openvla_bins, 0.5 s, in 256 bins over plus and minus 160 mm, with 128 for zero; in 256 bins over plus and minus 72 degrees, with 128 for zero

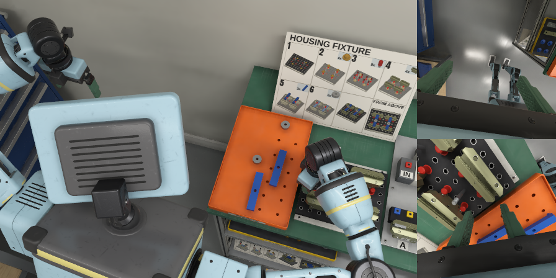R 305 130 1228, 9 45 89, -70 66 -26, 47. L -361 -141 1152, 8 45 89, 93 28 -22, 110. Base. Camera 1294, -8 -45 -89

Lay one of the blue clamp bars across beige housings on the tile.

83 95 169 134 162 197 94 128 128 128 128 128 128 255 128 128 128
